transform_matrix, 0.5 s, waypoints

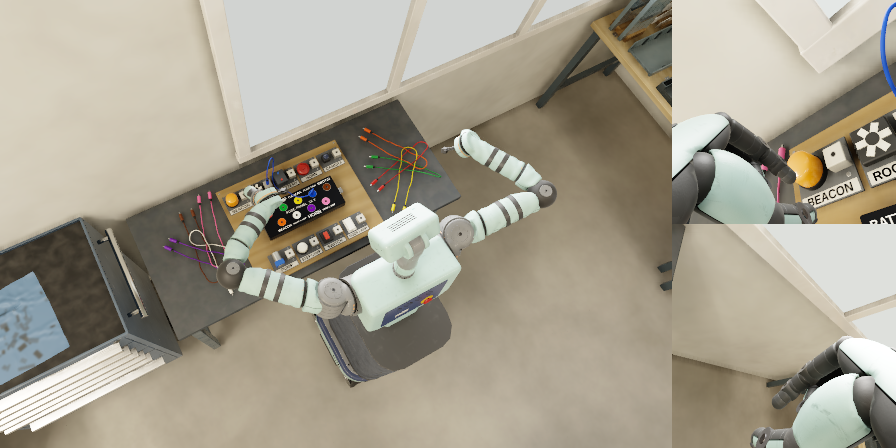R 358 -500 1061, -17 -19 -97, 76 -64 0, 11, tips 13 23 104, 13 55 105, 5 37 63. L 547 281 977, 0 1 -100, -93 -36 0, 10, tips 13 -23 105, 13 -56 106, 5 -36 62. Base. Camera -148 458 2694, 26 -22 -94, -47 -88 7
right matrix: 0.622 0.765 -0.168 0.358 0.740 -0.644 -0.194 -0.500 -0.256 -0.004 -0.967 1.061; gripper: 0.011; thumb: 0.013 0.023 0.104; index: 0.013 0.055 0.105; middle: 0.005 0.037 0.063
left matrix: 0.359 -0.933 -0.003 0.547 -0.933 -0.359 0.009 0.281 -0.009 -0.001 -1.000 0.977; gripper: 0.010; thumb: 0.013 -0.023 0.105; index: 0.013 -0.056 0.106; middle: 0.005 -0.036 0.062
base: 0.000 0.000 0.000

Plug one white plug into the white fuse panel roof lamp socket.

right matrix: 0.621 0.765 -0.169 0.358 0.740 -0.644 -0.193 -0.500 -0.257 -0.005 -0.966 1.061; index: 0.013 0.056 0.106
left matrix: 0.672 -0.681 -0.290 0.426 -0.628 -0.732 0.264 0.376 -0.392 0.005 -0.920 0.976; thumb: 0.013 -0.024 0.104
